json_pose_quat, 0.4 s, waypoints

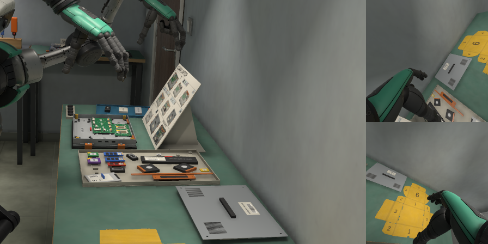R 437 -195 444, 0 0 -100, 100 0 0, 96, tips 15 -12 123, 21 106 124, 4 106 125, -13 107 122, -28 104 102. L 521 276 449, -4 3 -100, -99 12 4, 96, tips 15 12 123, 23 -106 124, 6 -106 125, -10 -40 66, -22 -39 60. Base. Camera 681 -1266 658, -5 96 -27, 99 7 8
{"right": {"position": [0.437, -0.195, 0.444], "rotation": [0.001, 0.707, 0.707, 0.000], "gripper": 0.096, "thumb": [0.015, -0.012, 0.123], "index": [0.021, 0.106, 0.124], "middle": [0.004, 0.106, 0.125], "ring": [-0.013, 0.107, 0.122], "little": [-0.028, 0.104, 0.102]}, "left": {"position": [0.521, 0.276, 0.449], "rotation": [0.007, 0.662, -0.749, -0.023], "gripper": 0.096, "thumb": [0.015, 0.012, 0.123], "index": [0.023, -0.106, 0.124], "middle": [0.006, -0.106, 0.125], "ring": [-0.010, -0.040, 0.066], "little": [-0.022, -0.039, 0.060]}, "base": [0.000, 0.000, 0.000]}

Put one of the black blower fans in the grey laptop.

{"right": {"position": [0.438, -0.195, 0.444]}, "left": {"position": [0.538, 0.319, 0.322], "rotation": [0.033, 0.490, -0.870, -0.053], "little": [-0.021, -0.039, 0.060]}}
